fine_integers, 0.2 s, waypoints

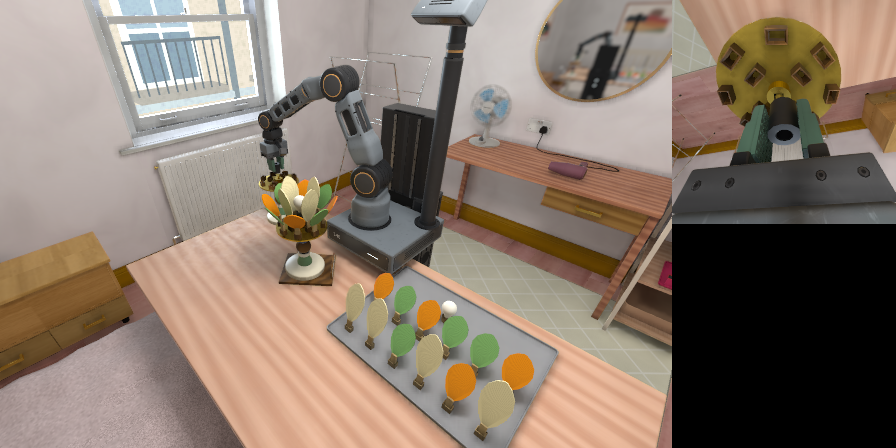R 168 -414 1048, 0 0 -100, 100 -7 0, 29. Base. Camera 858 660 1573, -58 -61 -54, -72 70 -1
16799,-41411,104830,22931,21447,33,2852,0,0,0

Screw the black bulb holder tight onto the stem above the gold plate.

16047,-41634,104821,23117,21246,33,0,98,0,35
